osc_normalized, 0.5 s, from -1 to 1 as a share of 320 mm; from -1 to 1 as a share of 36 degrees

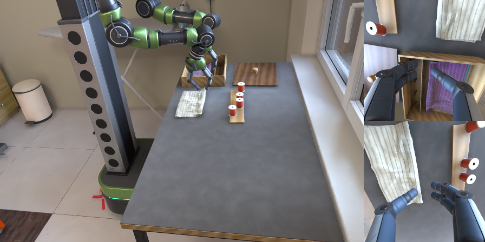R 431 -98 105, 19 0 -98, 98 -1 19, 26, tips 0 -22 145, 12 21 147, -12 21 146. L 435 112 105, 19 -1 -98, -98 1 -19, 26, tips 0 22 145, 12 -21 147, -12 -21 146. Base. Camera 629 -1293 729, -21 81 -55, 98 18 -11

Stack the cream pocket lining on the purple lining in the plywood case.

[0.000, -0.002, 0.000, 0.000, 0.000, 0.000, 0.59, 0.000, 0.000, 0.000, 0.000, 0.000, 0.000, 0.000, 0.000, 0.000, 0.000, -0.002, 0.000, 0.000, 0.000, 0.000, 0.58, 0.000, 0.000, 0.000, 0.000, 0.000, 0.000, 0.000, 0.000, 0.000, 0.002, -0.229, -0.003]
